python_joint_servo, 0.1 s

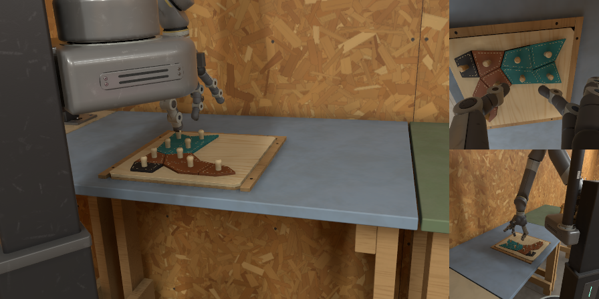R joints -50 28 -1 135 -11 15 22, 317 288 97, 7 3 -100, 86 51 7, 57, tips 0 -41 176, 30 121 160, 0 39 178, -30 121 160. Torso joints 881. Base. Camera -173 -687 366, 49 81 -31, 85 -53 -5
arm.servo_j([-0.876, 0.493, -0.011, 2.357, -0.189, 0.265, 0.381])
arm.gripper.move(0.057)
arm.move_thumb(0.000, -0.041, 0.176)
arm.move_index(0.030, 0.121, 0.160)
arm.move_middle(0.000, 0.039, 0.178)
arm.move_ring(-0.030, 0.121, 0.160)
torso.move(0.881)
base.move(0.000, 0.000, 0.000)

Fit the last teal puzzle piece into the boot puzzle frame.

arm.servo_j([-0.855, 0.372, 0.011, 2.359, -0.210, 0.408, 0.324])
arm.gripper.move(0.059)
arm.move_thumb(0.000, -0.043, 0.176)
arm.move_index(0.030, 0.125, 0.156)
arm.move_middle(0.000, 0.040, 0.178)
arm.move_ring(-0.030, 0.124, 0.157)
